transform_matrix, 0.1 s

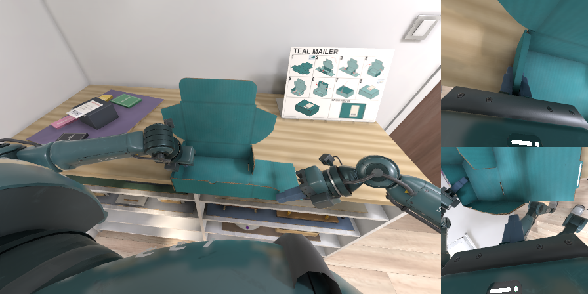R 376 -40 52, -17 68 -71, 20 -68 -70, 0. L 399 286 27, 41 12 -90, 28 -96 0, 9. Base. Head 22 45. Camera 104 30 473, 66 26 -71, 37 -93 0
right matrix: 0.965 0.201 -0.170 0.376 0.262 -0.681 0.684 -0.040 0.021 -0.704 -0.709 0.052; gripper: 0.000
left matrix: 0.866 0.280 0.413 0.399 0.252 -0.960 0.123 0.286 0.431 -0.002 -0.902 0.027; gripper: 0.009
base: 0.000 0.000 0.000
head: 0.380 0.786

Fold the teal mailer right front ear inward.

right matrix: 0.963 0.196 -0.188 0.395 0.271 -0.685 0.676 -0.018 0.004 -0.701 -0.713 0.040
left matrix: 0.866 0.279 0.414 0.399 0.251 -0.960 0.123 0.287 0.432 -0.003 -0.902 0.026; gripper: 0.000
head: 0.377 0.785
